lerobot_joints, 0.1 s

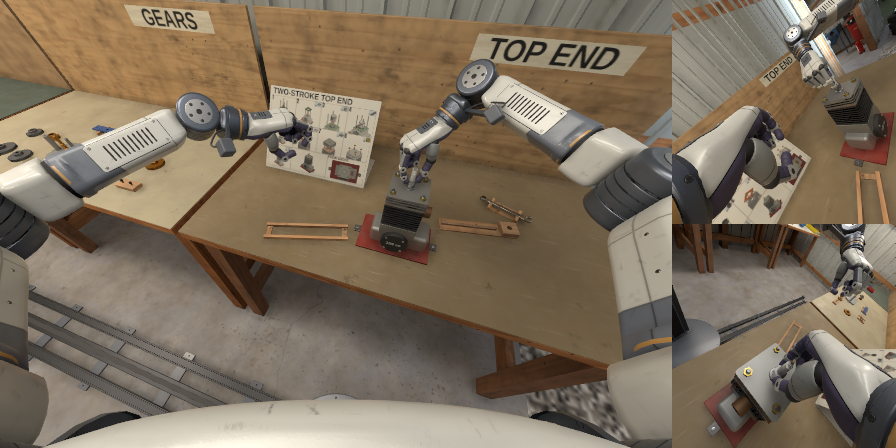R joints 87 36 -82 63 123 -89 -65, 592 -188 245, -17 -2 -98, -10 99 0, 6, tips 15 32 124, 15 63 125, 6 44 63, -10 41 57, -21 41 51. L joints 81 46 -80 89 122 -34 -42, 639 85 292, 22 -45 -87, -39 78 -50, 10, tips 18 -29 106, 18 -65 108, 6 -44 74, -10 -40 66, -21 -39 59. Torso joints 766. Base. Head 0 50. Camera 127 0 632, 64 0 -77, 0 -100 0
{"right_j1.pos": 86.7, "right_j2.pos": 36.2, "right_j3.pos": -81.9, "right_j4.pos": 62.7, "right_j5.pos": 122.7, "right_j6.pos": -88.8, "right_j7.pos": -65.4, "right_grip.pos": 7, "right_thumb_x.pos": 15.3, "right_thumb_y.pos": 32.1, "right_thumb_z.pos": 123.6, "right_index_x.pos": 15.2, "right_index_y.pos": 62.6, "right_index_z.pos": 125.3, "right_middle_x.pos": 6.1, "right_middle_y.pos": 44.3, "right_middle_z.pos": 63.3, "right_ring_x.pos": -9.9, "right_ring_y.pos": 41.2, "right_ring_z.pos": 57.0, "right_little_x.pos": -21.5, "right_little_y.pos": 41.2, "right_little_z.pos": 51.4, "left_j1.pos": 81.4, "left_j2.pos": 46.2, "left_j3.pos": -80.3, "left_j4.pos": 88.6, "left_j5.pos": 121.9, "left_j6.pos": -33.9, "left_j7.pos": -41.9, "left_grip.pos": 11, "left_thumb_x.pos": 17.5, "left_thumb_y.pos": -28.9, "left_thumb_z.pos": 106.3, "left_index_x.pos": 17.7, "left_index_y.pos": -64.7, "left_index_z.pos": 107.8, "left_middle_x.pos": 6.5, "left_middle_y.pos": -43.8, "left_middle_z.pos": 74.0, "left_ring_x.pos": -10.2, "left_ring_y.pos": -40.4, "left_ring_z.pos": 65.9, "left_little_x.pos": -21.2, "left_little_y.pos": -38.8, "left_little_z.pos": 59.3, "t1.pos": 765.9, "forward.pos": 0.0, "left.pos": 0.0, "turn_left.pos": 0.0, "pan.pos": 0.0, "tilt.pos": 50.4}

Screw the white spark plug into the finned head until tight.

{"right_j1.pos": 86.8, "right_j2.pos": 38.4, "right_j3.pos": -82.5, "right_j4.pos": 65.9, "right_j5.pos": 122.4, "right_j6.pos": -84.7, "right_j7.pos": -60.2, "right_grip.pos": 0, "right_thumb_x.pos": 17.3, "right_thumb_y.pos": 47.6, "right_thumb_z.pos": 118.8, "right_index_x.pos": 17.2, "right_index_y.pos": 46.9, "right_index_z.pos": 120.1, "right_middle_x.pos": 6.1, "right_middle_y.pos": 44.8, "right_middle_z.pos": 62.6, "right_ring_x.pos": -10.5, "right_ring_y.pos": 41.7, "right_ring_z.pos": 56.5, "right_little_x.pos": -20.9, "right_little_y.pos": 40.7, "right_little_z.pos": 51.7, "left_j1.pos": 81.4, "left_j2.pos": 46.2, "left_j3.pos": -80.3, "left_j4.pos": 88.6, "left_j5.pos": 121.8, "left_j6.pos": -33.8, "left_j7.pos": -41.8, "left_grip.pos": 11, "left_thumb_x.pos": 17.9, "left_thumb_y.pos": -28.5, "left_thumb_z.pos": 106.0, "left_index_x.pos": 17.7, "left_index_y.pos": -64.7, "left_index_z.pos": 107.9, "left_middle_x.pos": 5.7, "left_middle_y.pos": -43.8, "left_middle_z.pos": 73.7, "left_ring_x.pos": -10.3, "left_ring_y.pos": -40.4, "left_ring_z.pos": 65.9, "left_little_x.pos": -20.7, "left_little_y.pos": -38.8, "left_little_z.pos": 59.1, "t1.pos": 766.2, "forward.pos": 0.0, "left.pos": 0.0, "turn_left.pos": 0.0, "pan.pos": -0.1, "tilt.pos": 50.4}
